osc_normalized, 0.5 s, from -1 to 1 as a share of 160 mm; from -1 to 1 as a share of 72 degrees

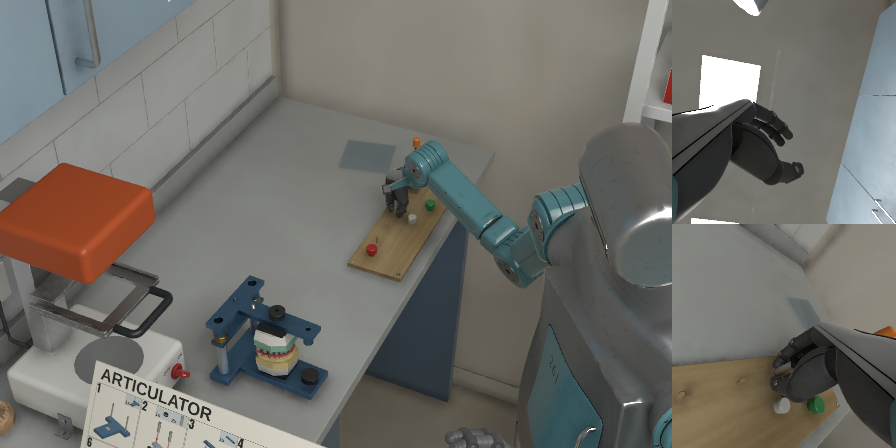R 171 -763 928, 0 0 -100, 10 -100 0, 9, tips 15 37 122, 24 62 125, 6 59 123. L 384 216 1344, 85 -7 52, 53 9 -84, 36, tips 15 -21 124, 24 -72 126, 6 -72 125. Base. Camera 638 849 2207, -16 -77 -62, -98 20 0

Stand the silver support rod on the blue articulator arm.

[0.000, 0.000, 0.182, 0.000, 0.000, 0.038, 1.00, -0.003, -0.004, 0.005, 0.000, 0.000, 0.000, 0.000, 0.000, 0.000, 0.000, 0.000, 0.000, 0.000, 0.000, 0.000, 0.25, 0.000, 0.000, 0.000, 0.000, 0.000, 0.000, 0.000, 0.000, 0.000, 0.000, 0.000, 0.000]
